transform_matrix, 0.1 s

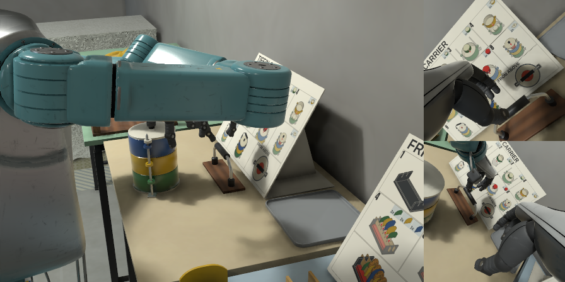R 425 -67 203, 0 0 -100, 100 1 0, 44, tips 15 6 124, 15 87 125, 6 44 74. L 614 43 125, 16 -7 -98, -91 39 -17, 33, tips 15 -23 124, 21 -71 125, 4 -70 125. Base. Camera -181 -893 614, 58 72 -38, 77 -64 -4
right matrix: -0.008 1.000 0.002 0.425 1.000 0.008 0.000 -0.067 0.000 0.002 -1.000 0.203; gripper: 0.044; thumb: 0.015 0.006 0.124; index: 0.015 0.087 0.125; middle: 0.006 0.044 0.074
left matrix: -0.395 -0.905 0.158 0.614 -0.919 0.389 -0.070 0.043 0.002 -0.173 -0.985 0.125; gripper: 0.033; thumb: 0.015 -0.023 0.124; index: 0.021 -0.071 0.125; middle: 0.004 -0.070 0.125
base: 0.000 0.000 0.000

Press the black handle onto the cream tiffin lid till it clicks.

right matrix: -0.007 1.000 0.002 0.425 1.000 0.007 0.000 -0.067 0.000 0.002 -1.000 0.203
left matrix: -0.396 -0.904 0.157 0.613 -0.918 0.390 -0.070 0.043 0.002 -0.172 -0.985 0.110; gripper: 0.027; thumb: 0.015 -0.026 0.124; index: 0.021 -0.068 0.125; middle: 0.005 -0.069 0.125
